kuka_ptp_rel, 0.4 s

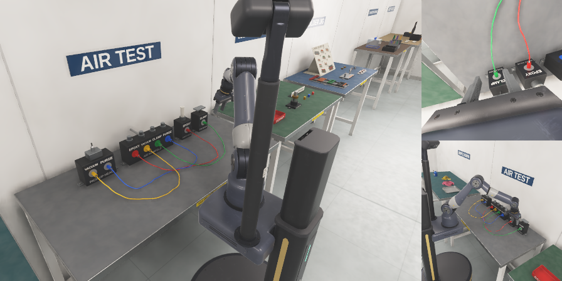R joints 45 46 60 14 63 -49, 522 -391 175, 30 0 -95, 1 100 1, 50. Torso joints 526. Base. Camera -366 724 800, 56 -66 -50, -75 -66 3

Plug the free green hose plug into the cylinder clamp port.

END
